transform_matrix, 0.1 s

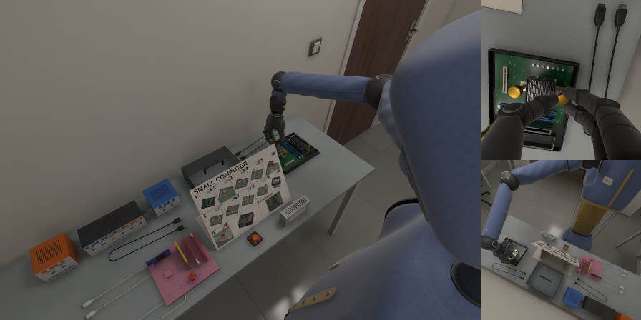R 815 -599 74, 0 -1 -100, 100 3 0, 6, tips 0 -15 175, 15 13 177, -15 14 177. Base. Camera 135 196 1065, 52 -42 -74, -65 -76 -3
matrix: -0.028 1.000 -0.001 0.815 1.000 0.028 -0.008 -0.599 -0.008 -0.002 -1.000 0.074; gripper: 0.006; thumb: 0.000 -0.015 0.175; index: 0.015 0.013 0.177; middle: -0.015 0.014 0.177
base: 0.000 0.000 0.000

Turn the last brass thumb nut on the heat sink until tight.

matrix: 0.147 0.989 0.001 0.816 0.989 -0.147 -0.007 -0.599 -0.007 0.002 -1.000 0.075; gripper: 0.000; thumb: 0.000 0.009 0.164; index: 0.015 -0.004 0.169; middle: -0.015 -0.004 0.169
base: 0.000 0.000 -0.001
